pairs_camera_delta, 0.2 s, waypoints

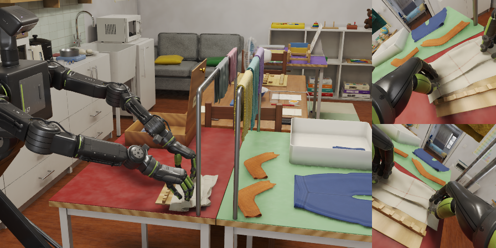R -9 242 1585, 32 86 39, 95 -28 -16, 12, tips 15 33 125, 22 60 128, 3 62 127, -14 63 123, -29 62 111. L 5 198 1742, 9 98 17, -99 8 8, 13, tips 15 -34 125, 22 -61 126, 3 -64 128, -13 -62 123, -30 -63 110. Base. Camera 1527, -1 -95 -30

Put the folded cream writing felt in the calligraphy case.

R: position x=-2 y=-1 z=+0 rotation rx=+0.1 ry=-1.3 rz=+2.3 grip=+24 thumb thumb_x=+0 thumb_y=-13 thumb_z=+0 index index_x=-1 index_y=+10 index_z=-2 middle middle_x=+0 middle_y=+11 middle_z=-1 ring ring_x=+1 ring_y=+9 ring_z=-2 little little_x=+1 little_y=+13 little_z=-1 | L: position x=-1 y=-2 z=+0 grip=+25 thumb thumb_x=+0 thumb_y=+14 thumb_z=-1 index index_x=-1 index_y=-14 index_z=-1 middle middle_x=+1 middle_y=-10 middle_z=-2 ring ring_x=+1 ring_y=-9 ring_z=-1 little little_x=+1 little_y=-10 little_z=-1 | base forward=+0 left=+0 turn_left=+0.0
